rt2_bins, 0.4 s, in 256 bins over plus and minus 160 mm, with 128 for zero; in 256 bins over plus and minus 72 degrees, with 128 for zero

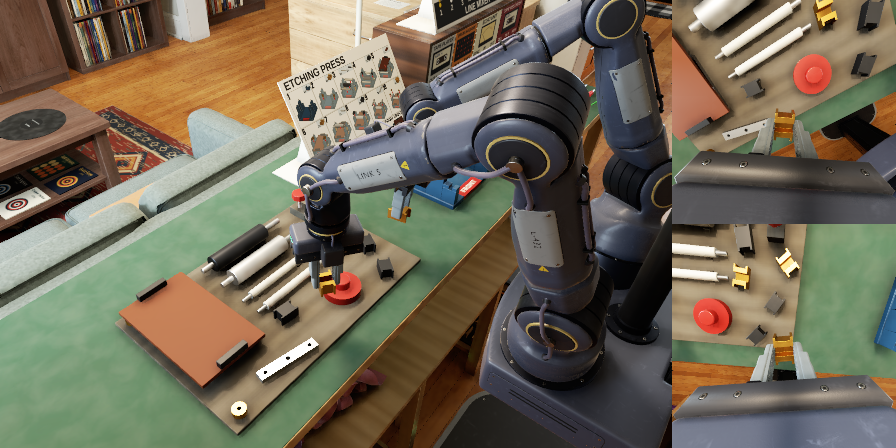R 418 72 133, 7 2 -100, 17 -99 0, 25. L 407 316 129, 6 -4 -100, -57 -82 0, 25. Base. Camera -6 799 773, 49 -60 -64, -77 -64 1

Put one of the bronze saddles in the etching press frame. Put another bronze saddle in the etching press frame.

0 139 86 167 128 128 125 255 143 63 148 128 128 141 255 128 128 128
